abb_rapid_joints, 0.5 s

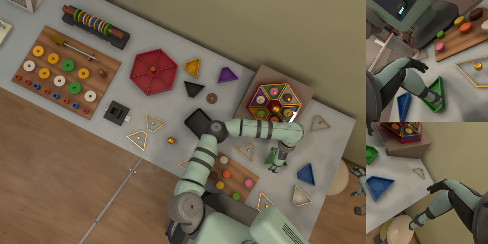R joints 34 109 -20 123 108 -52 32, 476 -334 147, -1 0 -100, 92 39 -1, 81, tips 13 -10 103, 18 89 104, 3 90 105. L joints 86 24 -60 80 150 -119 -45, 431 -33 64, -1 0 -100, 94 34 0, 74, tips 13 4 104, 20 -83 105, 6 -83 105. Torso joints 152. Base. Camera 219 320 1279, 15 5 -99, 45 -89 2
T_ROB_R: MoveAbsJ [34.1,108.5,-19.5,123.0,108.1,-52.3,31.8], vmax, fine, tool0;
T_ROB_R: g_MoveTo 80.6;
T_ROB_R: Set_thumb [12.6,-10.4,103.3];
T_ROB_R: Set_index [17.8,89.0,104.3];
T_ROB_R: Set_middle [3.4,89.6,105.3];
T_ROB_L: MoveAbsJ [86.4,23.9,-59.6,80.2,150.3,-119.0,-45.0], vmax, fine, tool0;
T_ROB_L: g_MoveTo 74.4;
T_ROB_L: Set_thumb [12.8,4.2,104.5];
T_ROB_L: Set_index [19.7,-82.7,105.0];
T_ROB_L: Set_middle [5.5,-82.8,105.4];
Set_torso [152.1];
Set_base [0.0,0.0,0.0];

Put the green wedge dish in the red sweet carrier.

T_ROB_R: MoveAbsJ [34.1,108.5,-19.5,123.0,108.0,-52.4,31.9], vmax, fine, tool0;
T_ROB_R: Set_thumb [12.6,-10.3,103.3];
T_ROB_L: MoveAbsJ [88.9,19.3,-59.6,71.7,150.2,-120.5,-47.5], vmax, fine, tool0;
T_ROB_L: g_MoveTo 74.1;
T_ROB_L: Set_thumb [12.8,4.3,104.5];
T_ROB_L: Set_middle [5.5,-83.0,104.6];
Set_base [0.0,-0.1,0.0];
